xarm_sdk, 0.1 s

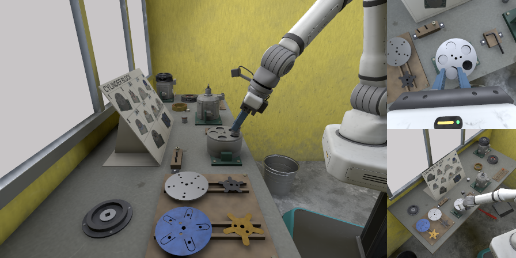R 473 315 115, 43 5 -90, 14 -99 1, 28. Base. Camera 321 921 369, 42 -81 -40, -89 -45 -1
arm.set_servo_cartesian([472.7, 314.9, 115.3, 179.4, -25.7, 8.1])
arm.set_gripper_position(213)
base.move(0.0, 0.0, 0.0)

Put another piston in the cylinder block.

arm.set_servo_cartesian([474.3, 313.3, 114.1, 179.4, -25.7, 8.1])
arm.set_gripper_position(136)
base.move(0.1, 0.0, 0.0)
